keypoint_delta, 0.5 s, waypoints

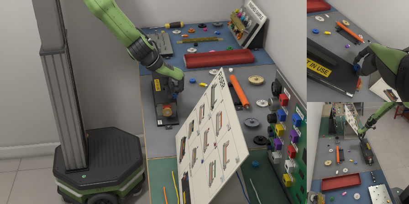R 27 743 1232, 0 100 0, 100 0 7, 1, tips 3 35 125, 27 60 126, 7 44 70, -10 41 63. Base. Camera 843, -3 53 85, 100 6 0

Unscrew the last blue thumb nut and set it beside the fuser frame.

R500500500490501498511501500t505492500i495509500m500500500r500500500 B500500500
